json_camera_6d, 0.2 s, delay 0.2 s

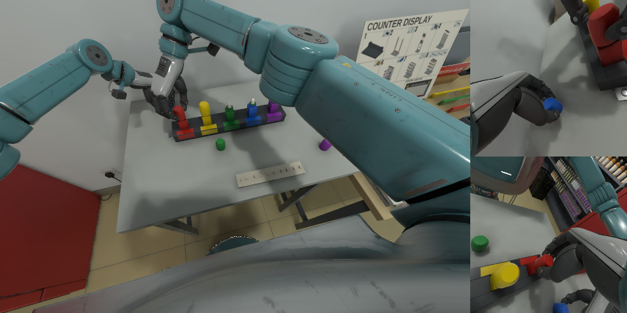R -164 -130 452, 1 49 87, -59 71 -40, 22, tips 15 27 124, 23 65 125, 6 64 125. L -253 -186 565, 0 49 87, -72 61 -35, 22, tips 15 -29 124, 24 -66 125, 6 -66 125. Base. Camera 423, 0 -50 -87
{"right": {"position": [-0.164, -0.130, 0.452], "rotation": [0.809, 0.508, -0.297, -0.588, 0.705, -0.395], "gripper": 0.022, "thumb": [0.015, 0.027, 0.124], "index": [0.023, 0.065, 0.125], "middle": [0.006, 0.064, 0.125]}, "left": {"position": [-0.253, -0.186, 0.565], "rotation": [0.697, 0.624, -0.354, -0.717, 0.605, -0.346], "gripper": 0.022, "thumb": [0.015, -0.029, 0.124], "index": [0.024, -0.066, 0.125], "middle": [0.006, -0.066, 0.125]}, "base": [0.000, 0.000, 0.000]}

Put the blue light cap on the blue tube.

{"right": {"position": [-0.163, -0.130, 0.454], "rotation": [0.466, 0.765, -0.444, -0.885, 0.410, -0.221], "gripper": 0.006, "thumb": [0.017, 0.050, 0.116], "index": [0.022, 0.053, 0.121], "middle": [0.006, 0.053, 0.121]}, "left": {"position": [-0.253, -0.186, 0.565], "rotation": [0.697, 0.624, -0.354, -0.717, 0.605, -0.346], "gripper": 0.007, "thumb": [0.018, -0.050, 0.117], "index": [0.022, -0.054, 0.122], "middle": [0.005, -0.055, 0.121]}, "base": [0.000, 0.000, 0.000]}
